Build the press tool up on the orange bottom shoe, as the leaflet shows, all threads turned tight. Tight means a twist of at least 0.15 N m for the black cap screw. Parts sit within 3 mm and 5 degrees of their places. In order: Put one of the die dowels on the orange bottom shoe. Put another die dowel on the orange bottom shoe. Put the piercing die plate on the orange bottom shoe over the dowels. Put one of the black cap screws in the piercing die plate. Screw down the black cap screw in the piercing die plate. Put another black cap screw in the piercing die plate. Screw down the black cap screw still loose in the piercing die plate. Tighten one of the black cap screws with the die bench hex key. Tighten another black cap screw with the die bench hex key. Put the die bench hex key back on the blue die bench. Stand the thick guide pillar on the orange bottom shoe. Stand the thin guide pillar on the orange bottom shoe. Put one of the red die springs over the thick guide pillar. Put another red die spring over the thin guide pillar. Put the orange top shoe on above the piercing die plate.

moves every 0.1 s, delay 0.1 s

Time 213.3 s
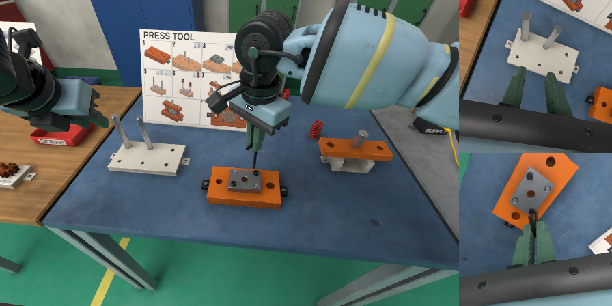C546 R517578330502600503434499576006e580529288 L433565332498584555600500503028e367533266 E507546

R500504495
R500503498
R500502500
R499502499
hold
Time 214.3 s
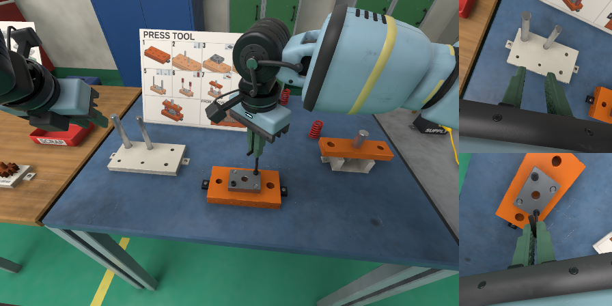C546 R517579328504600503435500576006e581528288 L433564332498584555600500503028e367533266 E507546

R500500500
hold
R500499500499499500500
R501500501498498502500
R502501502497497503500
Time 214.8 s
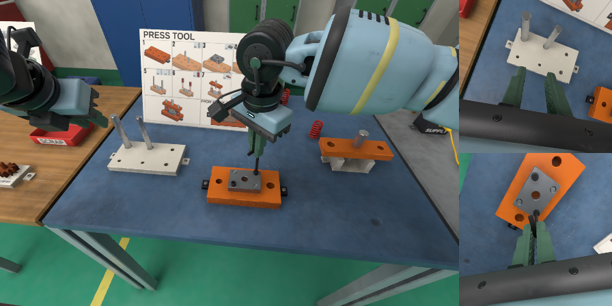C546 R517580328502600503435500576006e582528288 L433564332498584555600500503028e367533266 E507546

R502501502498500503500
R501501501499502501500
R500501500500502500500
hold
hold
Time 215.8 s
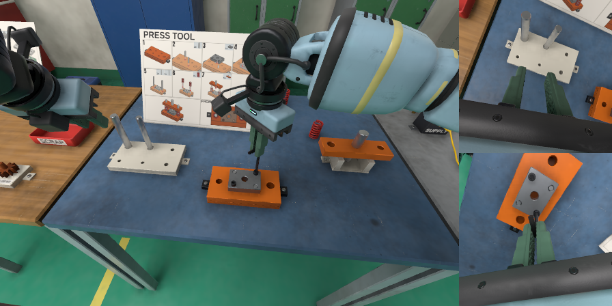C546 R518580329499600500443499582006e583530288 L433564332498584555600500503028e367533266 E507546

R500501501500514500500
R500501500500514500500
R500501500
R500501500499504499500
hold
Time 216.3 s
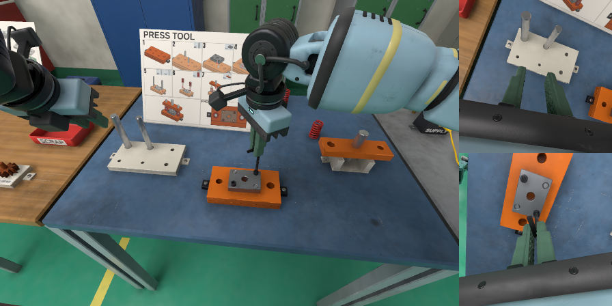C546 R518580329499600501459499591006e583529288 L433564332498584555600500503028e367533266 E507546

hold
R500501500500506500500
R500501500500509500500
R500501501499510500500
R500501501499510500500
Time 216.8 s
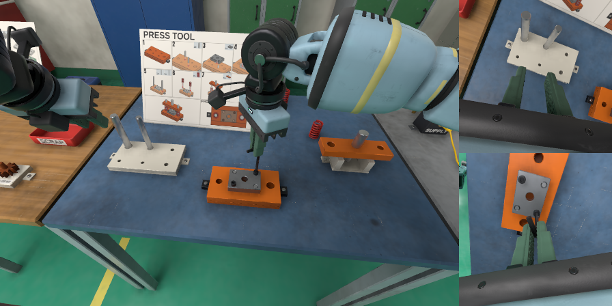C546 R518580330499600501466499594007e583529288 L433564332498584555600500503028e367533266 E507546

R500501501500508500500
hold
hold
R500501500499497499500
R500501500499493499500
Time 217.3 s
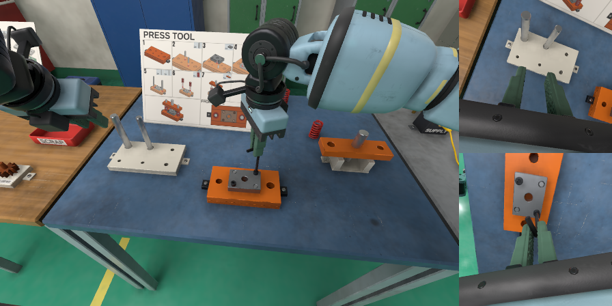C546 R518580330499600501472499596008e583529288 L433564332498584555600500503028e367533266 E507546

R500501500499492500500
R500501499500492500500
hold
R499501500499499500500
hold
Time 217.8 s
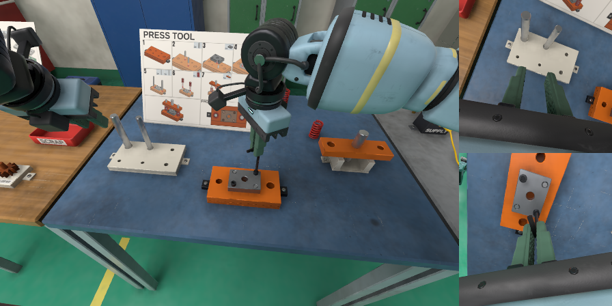C546 R518580330500600501460499592006e582529288 L433564332498584555600500503028e367533266 E507546

hold
R500501499500500500522
hold
R499501500499501500500
hold
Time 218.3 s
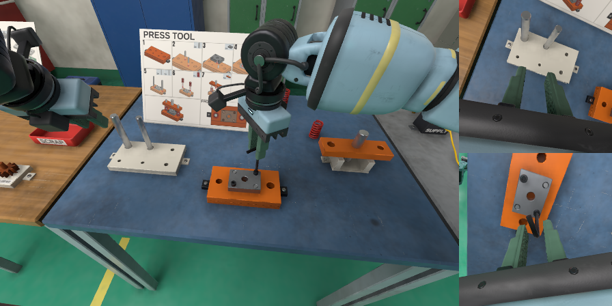C546 R518580329500600501460499592028e582529288 L433564332498584555600500503028e367533266 E507546

R500500500
hold
hold
hold
hold
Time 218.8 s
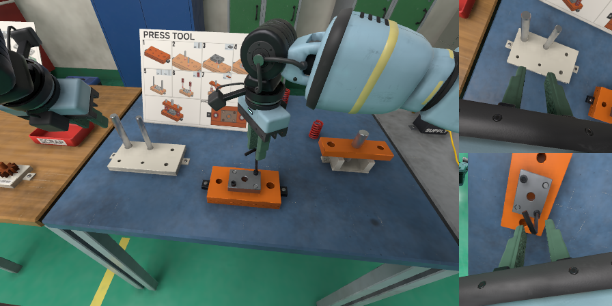C546 R518580329500600500461500592028e582530288 L433564332498584555600500503028e367533266 E507546

R500498500
R500490500
R500482499501498499500
R503481494504487493500
R505485489506475487500
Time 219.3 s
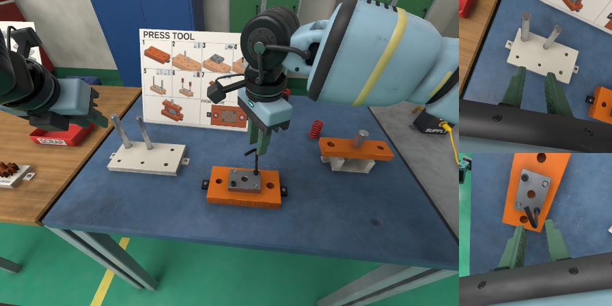C546 R518575329501600501458500591028e582528288 L433564332498584555600500503028e367533266 E507546

R506490486509470485500
R506493485511470485500
R507495484512470486500e508482493
R506497484513470488500e511483492
R505502486514469490500
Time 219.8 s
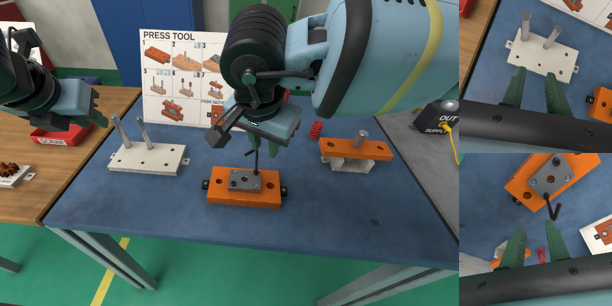C546 R521571321521594527416502555028e583519285 L433565332498584555600500503028e367533266 E507546

R504508488515469492500
R503512495516470494500
R501516502517470496500
R499518507518469498500
R497517510518469500500
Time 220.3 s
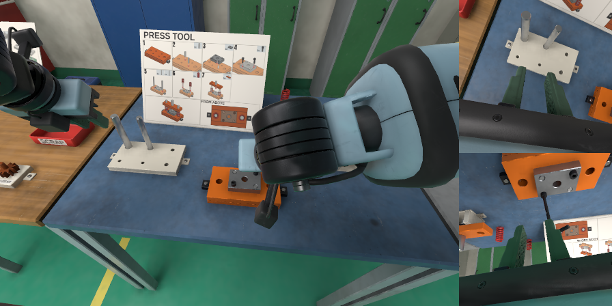C546 R522577319506577563400506502028e593518282 L433565332498584555600500503028e367533266 E507546

R496515511517470502500
R495513510516472504500
R497508506510482503500
R499503503504493501500
hold
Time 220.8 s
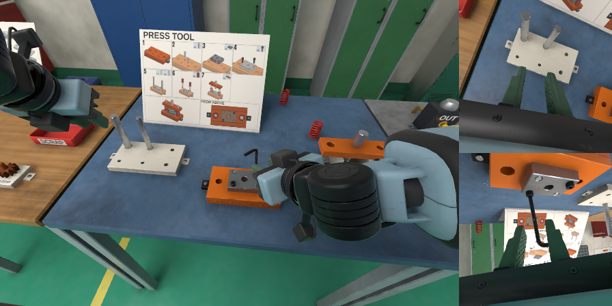C546 R521583323472558576409509460028e609529276 L433564332498584555600500503028e367533266 E507546

hold
hold
hold
R501500500
hold
hold
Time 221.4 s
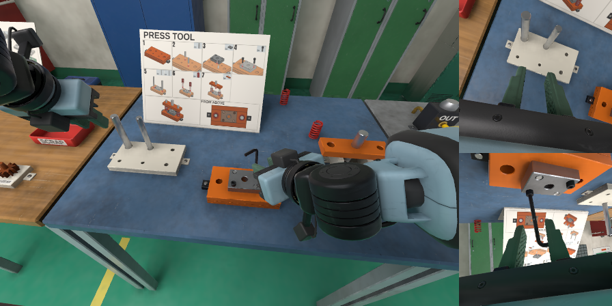C546 R521583323472558576409509460028e609529276 L433565332498584555600500503028e367533266 E507546

hold
R498501509498500500500e497494502
R496502517497499500500 Le500497499
R494502518
R494502514
R496503507
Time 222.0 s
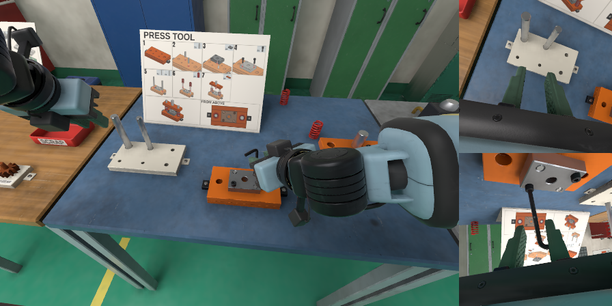C546 R519584330472560575409508459028e607527277 L433565332498584555600500503028e367532266 E507546

R499500503
hold
R501500500500500500472
hold
R500500500
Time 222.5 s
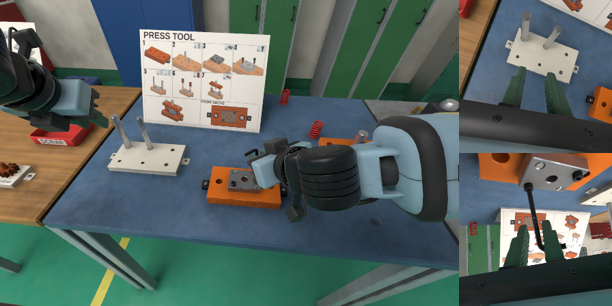C546 R519584331471560574409507459012e606528278 L433565332498584555600500503028e367532266 E507546

hold
hold
hold
R502500500500500504500
R504499500500500508500
R504496500500500507500
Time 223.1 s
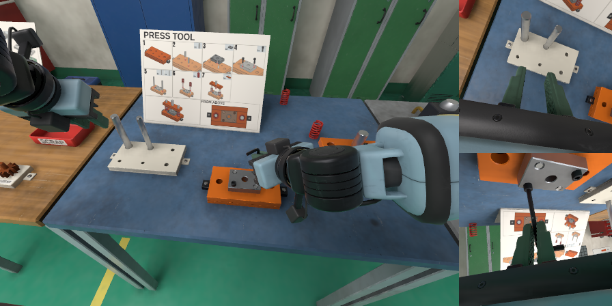C546 R519584331470560574409505459006e608529277 L433565332498584555600500503028e367532266 E507546

R502493500
R500492500
R499493500
R500495500
hold
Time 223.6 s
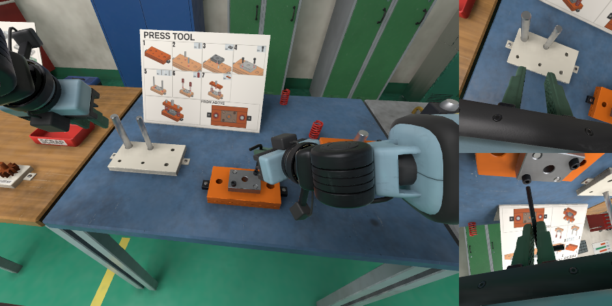C546 R520581331467558574409500459006e611529275 L433565332498584555600500503028e367532266 E507546

hold
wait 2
R507497498494515498500
R515495496489531496500
R518495494486537496500e464482516
R520499492486538498500e468485513
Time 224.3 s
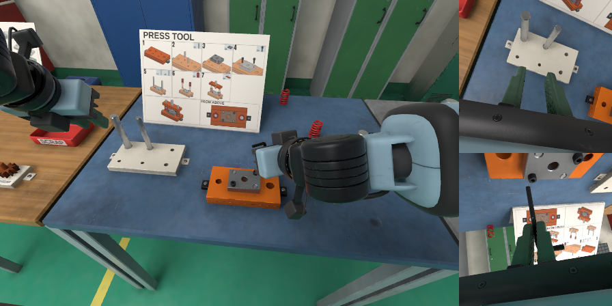C546 R522580330478562575404499473006e605525278 L433564332498584555600500503028e367532266 E507546

R521502490486538501500
R520504488486539503500
R518503487486539505500
R517505487487538506500
R516506488489537508500
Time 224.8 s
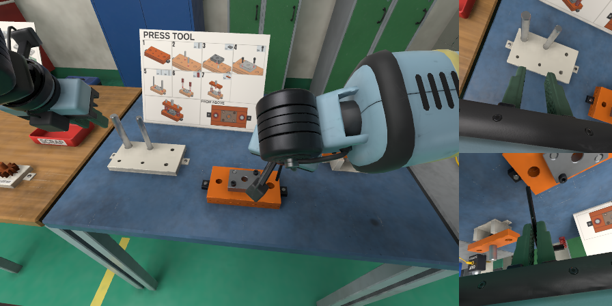C546 R533580324526583550412499548006e593522283 L433564332498584555600500503028e367532266 E507546

R514507488490537509500
R513507487491537511500
R511507488493537512500e512509497
R511508489495537513500
R510508490497537513500
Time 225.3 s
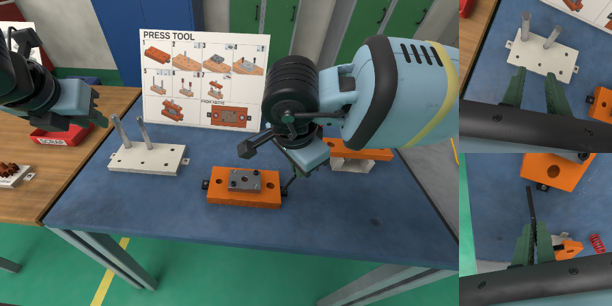C546 R540584317530594512464500593006e595528283 L433564332498584555600500503028e367532266 E507546

R509508491499537514500
R508509492501537514500
R507510493503537514500
R507509494505537514500e529508481
R507509496506537513500e529507479
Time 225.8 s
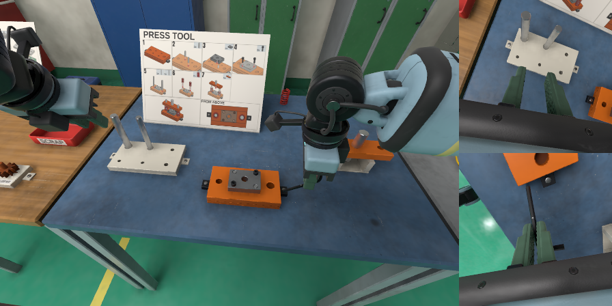C546 R545589313507600498532500595006e609535277 L433564332498584555600500503028e367532266 E507546

R507510497508537511500
R507512497509537510500
R508511498511537509500
R508511499512537507500
R508512500513537505500
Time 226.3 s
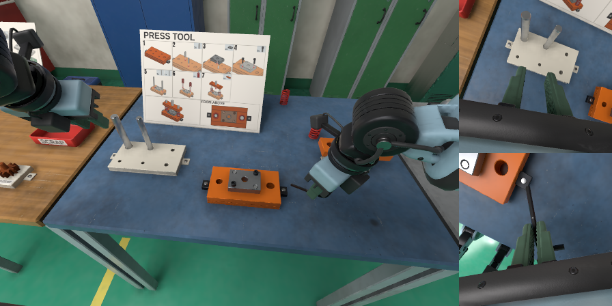C546 R549595311490598516585500552006e623540266 L433565332498584555600500503028e367532266 E507546

R508513500514537503500
R509513500514538502500e498509502
R508512501514537500500
R508513501514537498500
R508513500513538495500
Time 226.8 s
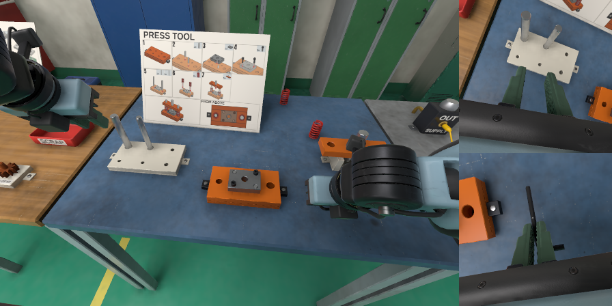C546 R554601312506590543599500485006e624546265 L433564332498584555600500503028e367532266 E507546

R507513500512535494500
R504507500508522496500e479509516
hold
hold
R500501500
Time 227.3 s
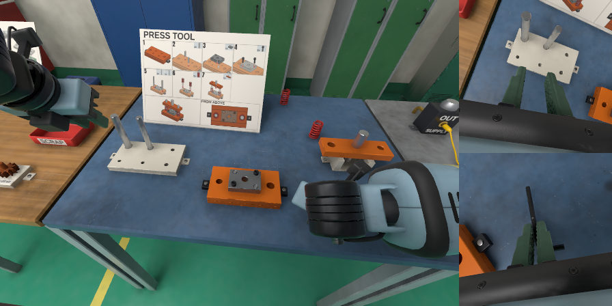C546 R557606311534580549581501442006e614552274 L433564332498584555600500503028e367532266 E507546

R500502500
R500507500499501500500
R501512499
R500511499
R500507500
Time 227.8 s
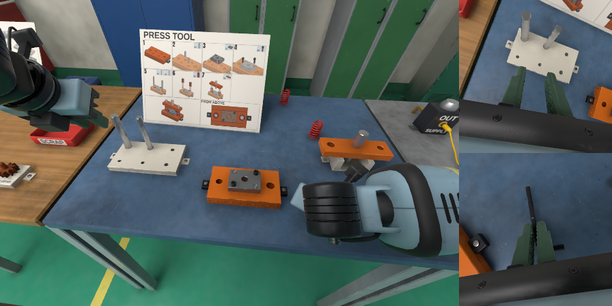C546 R557609311535581548581500441006e613554274 L433564332498584555600500503028e367532266 E507546

R500504500
hold
R500501500
hold
R500501500500500500518
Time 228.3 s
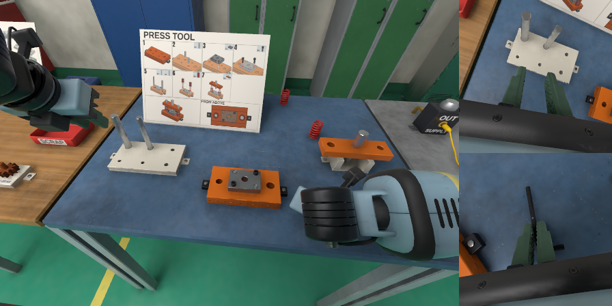C546 R557611311535581548581500441006e613555274 L433564332498584555600500503028e367532266 E507546

hold
hold
hold
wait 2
R500494501 L495497516501499500500
R501485501 L490496533501498500514
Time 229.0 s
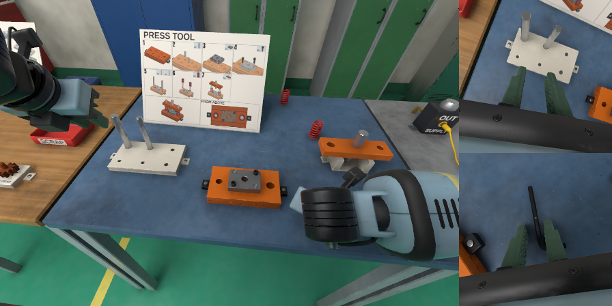C546 R557611311535581548581500441024e613555274 L433564332498584555600500503028e367532266 E507546

R509474501499497500500 L488502542501497500500
R517465501499493500500 L487510545502497500500
R525461501499492501500e530472475 L487516544503497501500
R529461502499492501500e532473469 L487519542503498501500
R531462502499492501500e530477465 L490521535503498500500
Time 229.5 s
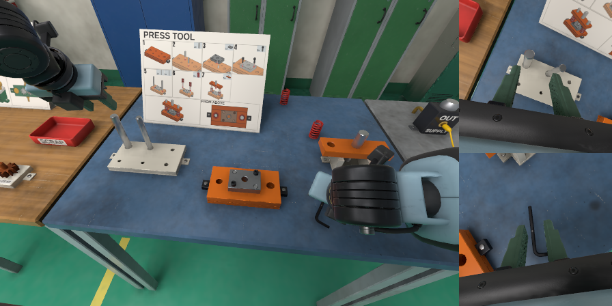C546 R564596311530581550585500448024e622546267 L427567353495582557600500508042e371534272 E507546

R532463502499491500500 L492520525502498500500
R534464502499491500500 L496512513
R534465501498492500500
R535465501498492501500
R534468502499492501500
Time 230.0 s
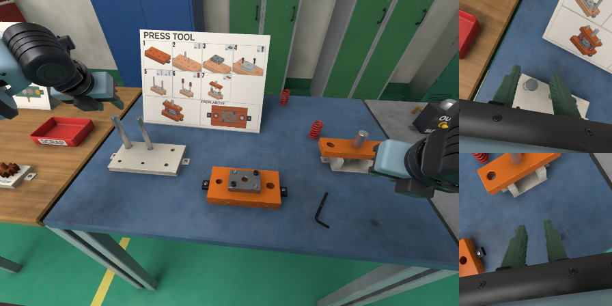C546 R581576312521583552592500462024e637537247 L424575365494581558599500510042e374537276 E507546

R531475502499493500500
R525484501499494500500
R515492501
hold
hold
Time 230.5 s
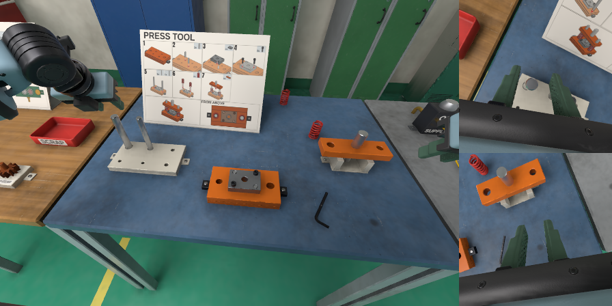C546 R596565313514584552596501473024e642536233 L424575364494581559599500510042e374537276 E507546

hold
hold
hold
R499501500
hold
hold
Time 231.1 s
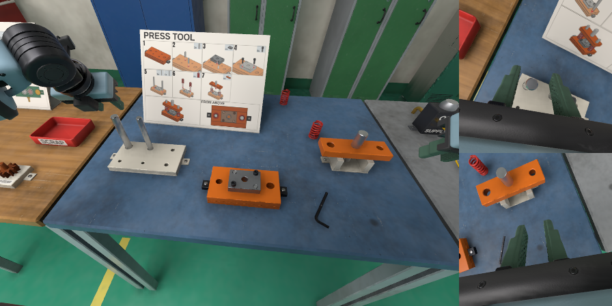C546 R595565313514584552596500473024e642536233 L424575364494581559599500510042e374537276 E507546

hold
L500509500
L500518500
L499523500
L499523501
L499524500
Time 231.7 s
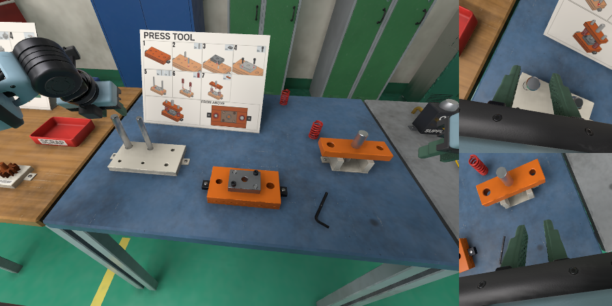C546 R595565313514584552596500473024e642536233 L424581364494581558599500510042e374539276 E507546

L500522500
L500514500e500501500
hold
hold
R500500499 L500500500500499501460
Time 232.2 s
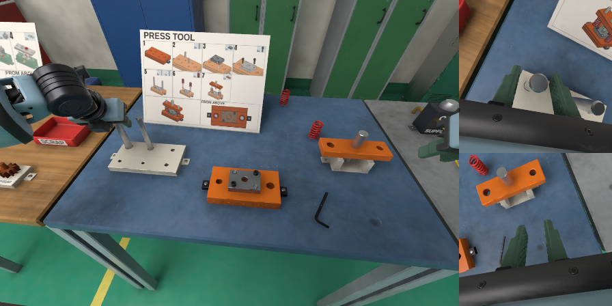C546 R595565313514584552596500473024e642536233 L424590365494581559599500510042e374541276 E507546

L500500500500499501460
L500500500500500500460
hold
hold
hold
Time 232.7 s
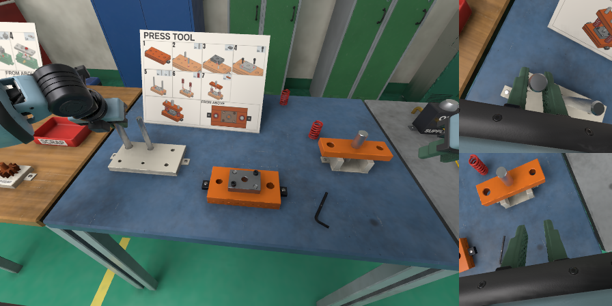C546 R595565313514584552596500473024e642536233 L424590365493581559599500511019e374541276 E507546

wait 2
L500491500
L501481498500501500500
L508470489500504500500
L517464479500508500500
L529465475501510500500
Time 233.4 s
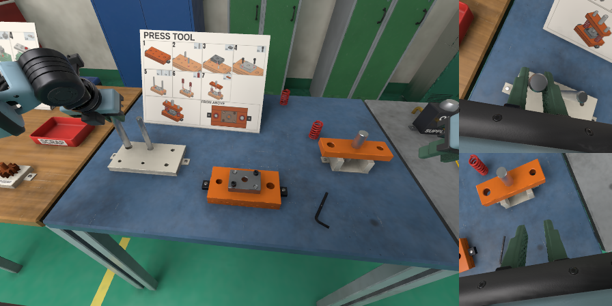C546 R595565313514584552596500473024e643536233 L426582361496581558600500507019e373539275 E507546

R500500500 L539471475500510500500
L547478477500511500500e509487510
L550482479500511500500
L552486480500511500500
L552488481500511500500
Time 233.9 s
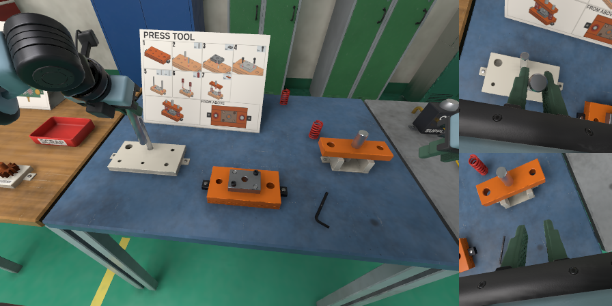C546 R595565313514584552596500473024e642536233 L448569349507581559599501487019e376533278 E507546

L553491482500511499500
L553492483500511500500e528490521
L553494483500511500500e531488521
L554496483500511500500
L554498484500511500500
